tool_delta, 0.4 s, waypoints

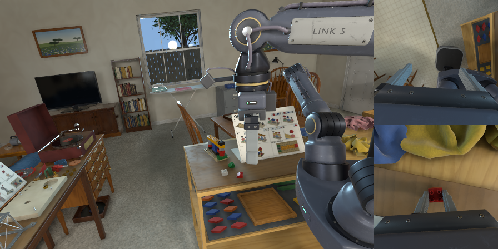R 771 620 1161, 24 97 11, 41 0 -91, 30. L 121 198 398, 0 100 0, 27 0 96, 110. Base. Camera 661, -4 33 94, 99 11 0

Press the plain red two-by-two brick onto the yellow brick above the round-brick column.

R466477346500500500470 L500499500500500500500
